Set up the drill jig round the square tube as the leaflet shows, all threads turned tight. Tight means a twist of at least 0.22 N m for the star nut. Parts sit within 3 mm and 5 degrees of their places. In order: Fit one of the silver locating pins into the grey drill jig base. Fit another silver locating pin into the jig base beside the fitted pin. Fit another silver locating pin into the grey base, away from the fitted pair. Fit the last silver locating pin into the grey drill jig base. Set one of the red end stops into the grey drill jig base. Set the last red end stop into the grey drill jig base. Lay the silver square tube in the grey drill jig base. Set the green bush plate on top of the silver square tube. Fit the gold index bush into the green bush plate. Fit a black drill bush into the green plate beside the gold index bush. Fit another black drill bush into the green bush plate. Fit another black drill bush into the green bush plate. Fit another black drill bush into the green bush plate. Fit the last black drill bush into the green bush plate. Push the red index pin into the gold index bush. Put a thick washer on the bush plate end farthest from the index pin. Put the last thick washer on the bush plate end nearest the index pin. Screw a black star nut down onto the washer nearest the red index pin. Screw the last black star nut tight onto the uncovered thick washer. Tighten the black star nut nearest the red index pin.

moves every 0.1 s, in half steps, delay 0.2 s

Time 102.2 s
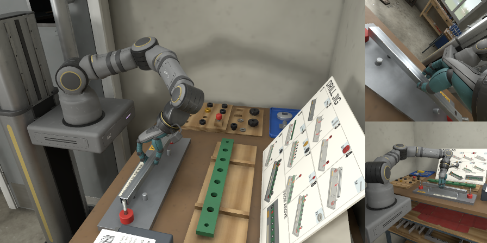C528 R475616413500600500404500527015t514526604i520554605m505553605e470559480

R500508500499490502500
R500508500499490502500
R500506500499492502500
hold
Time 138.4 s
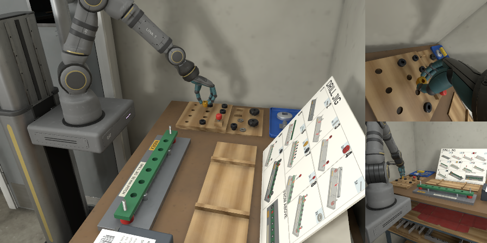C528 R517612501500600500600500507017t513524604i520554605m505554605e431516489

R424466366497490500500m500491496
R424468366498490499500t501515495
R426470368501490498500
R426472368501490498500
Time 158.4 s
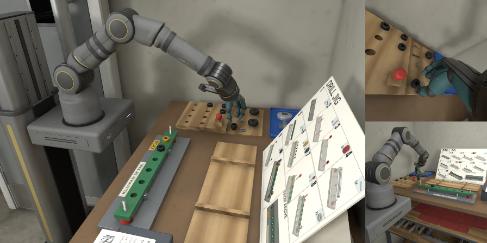C528 R542618475500600500574500568033t513516604i520562605m505562605e457535469

R500526500
R498520499
hold
hold
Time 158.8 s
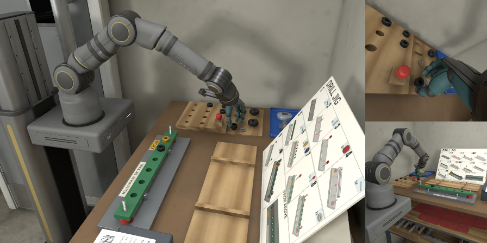C528 R542623475499600500574500568033t513516604i520562605m505562605e458537468

hold
hold
Rt500502500i500498500m500497500
Rt500504500i500496500m500495500
Rm500494500
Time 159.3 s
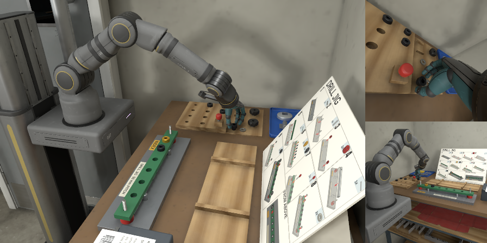C528 R542624475499600500574500568033t513516604i520562605m505562605e458538468

Rt499504500i500496500m500494500
Rt499504500i500496500m500494500
Rt500504500i500496500m500494500
Rt500504500i500496500m500494499
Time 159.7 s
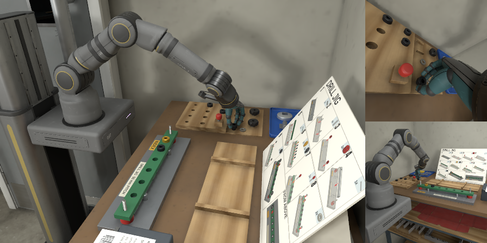C528 R542624475499600500574500568023t513521604i520557605m505555606e458538468

Rt500499500i500496500m500499499
R500500500i500496500
Rt500505499i500499500m500497499
Rt501513497i499498499m500494498
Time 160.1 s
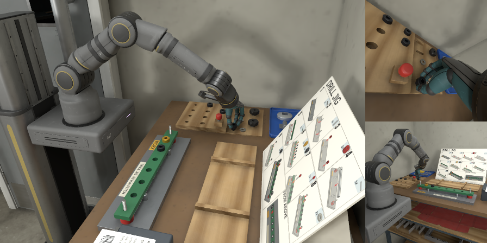C528 R542624475499600500574500568020t512521605i520553605m505552605e458538468

Rt502515497i499497499m500493498
R500496500t501513497
R500482497i499495498
R495464493m499493497
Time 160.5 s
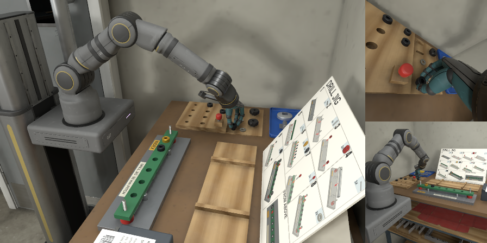C528 R542624475499600500574500568017t513523604i520553605m506552605e458538468

R475446477501502498500
R451436459501504498500
R427438437500506500500
R411448422500508500500
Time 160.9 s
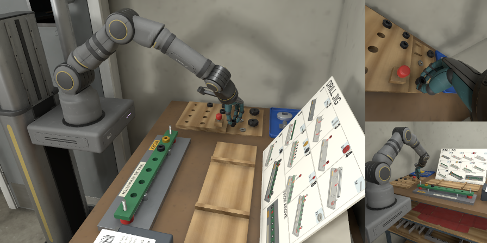C528 R540619474500600500574500567017t513523605i520553605m505552605e457536468

R399460412500508500500m500493497
R394470409500508500500t500514496i499494499m500492497
R391476406500508500500t501516495i499493498m500491496
R391478406499508502500
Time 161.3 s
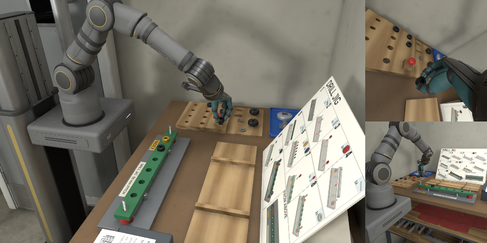C528 R527611462501600500577499564017t513523605i520553605m505552605e446526466

R391480406500508503500
R391480406500508503500
R391480406
R391482406500506500500
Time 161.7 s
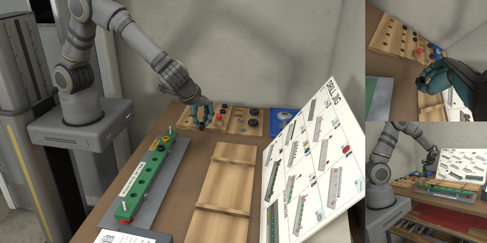C528 R510607447501600500579500561016t513523604i520553605m506552605e435520464

R391482406500508500500
R392486405500508500500
R395490410500508503500t500514496i499494498
R405500417500506503500t500512497i499495499m499492497
